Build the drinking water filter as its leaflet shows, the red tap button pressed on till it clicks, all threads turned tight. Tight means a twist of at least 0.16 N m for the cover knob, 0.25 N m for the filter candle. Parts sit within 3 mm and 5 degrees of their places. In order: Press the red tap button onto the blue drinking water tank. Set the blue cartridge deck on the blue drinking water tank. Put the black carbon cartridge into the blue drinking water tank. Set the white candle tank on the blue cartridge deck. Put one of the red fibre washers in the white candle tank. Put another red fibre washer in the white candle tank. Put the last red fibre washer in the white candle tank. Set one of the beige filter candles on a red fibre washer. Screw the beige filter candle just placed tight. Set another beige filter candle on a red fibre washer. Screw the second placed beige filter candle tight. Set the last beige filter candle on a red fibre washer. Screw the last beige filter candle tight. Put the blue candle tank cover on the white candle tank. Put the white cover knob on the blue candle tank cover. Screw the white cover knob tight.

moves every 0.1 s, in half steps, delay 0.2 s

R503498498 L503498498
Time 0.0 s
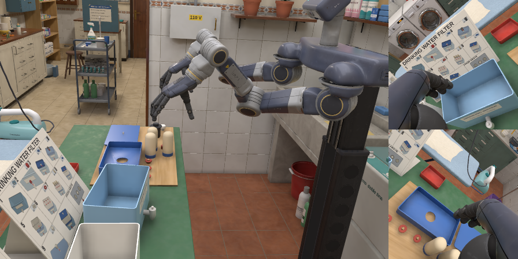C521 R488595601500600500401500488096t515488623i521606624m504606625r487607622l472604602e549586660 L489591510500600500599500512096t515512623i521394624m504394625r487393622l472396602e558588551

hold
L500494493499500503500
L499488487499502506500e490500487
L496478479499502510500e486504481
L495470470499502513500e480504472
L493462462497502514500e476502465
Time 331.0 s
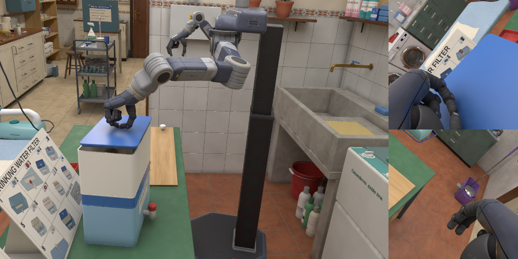C521 R481584757500600500402500483053t515513624i524581626m507581625r490540566l479539559e557589776 L448601498493600494597505475000t519464606i521446608m507455562r490457556l478458551e537559536

L495498508
L497498507
L499500506
L502504503502502503500
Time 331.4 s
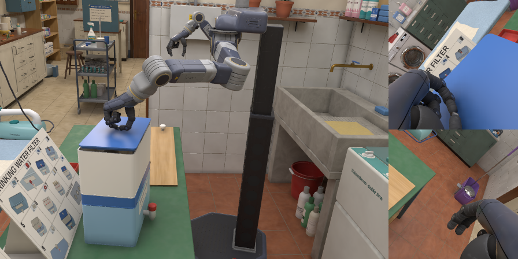C521 R481584757500600500402500483053t515513624i524581626m507581625r490540566l479539559e557589776 L447602498493600494597506475000t519464606i521446608m507455562r490457556l478458551e537560536

L506508501503502505500
L504506500503500505500
L504504500
L504502502501500502500
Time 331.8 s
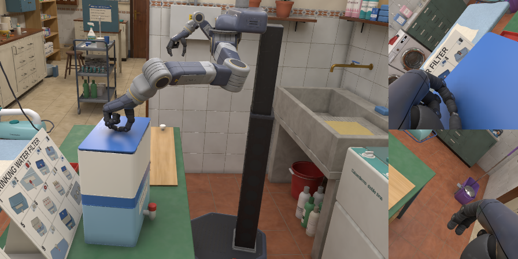C521 R481584757500600500402500483053t515513624i524581626m507581625r490540566l479539559e557589776 L446604499491599495596508474000t519464606i521446608m507455562r490457556l478458551e537562536

L504500502
hold
hold
Lt500496499i500504498
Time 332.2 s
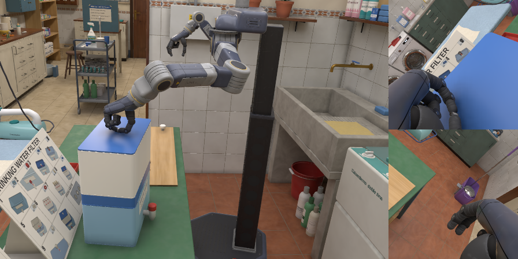C521 R481584757500600500402500483053t515513624i524581626m507581625r490540566l479539559e557589776 L446604499489599496596510475000t519464606i521446608m507455562r490457556l478458551e537563537

L504500502500502500500t500499500i500501500
Lt500502500i500499500
L501500502500498500500t500503501i500497500
Lt500504500i500496499
L503498501498502501500t500506499i499491500m500501503r500501502l500501501
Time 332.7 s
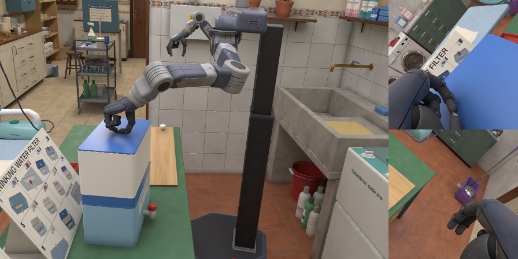C521 R481584757500600500402500483053t515513624i524581626m507581625r490540566l479539559e557589776 L446605499489599497596509474000t519466606i521445608m507455562r490457556l478458551e537563537

L503498501498502501500t499507500i498492500m500501507r500503503l500500503
L503496501500498500500t499502500m500502507r500502506l500501504
L503486501i498498500m500500506r500501504l501503504e503486498
L504474502m500500505l501502505
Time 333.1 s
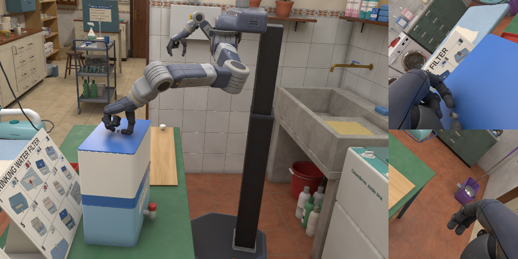C521 R481584757500600500402500483053t515513624i524581626m507581625r490540566l479539559e557589776 L446605499489599496596510474011t518473606i519436608m507457567r490459558l478459553e537563537

L504456502t500499500i499500500r500500502
L503446501r500500502
L501452502r500500502l500500501
L501468502r500500502l500500501
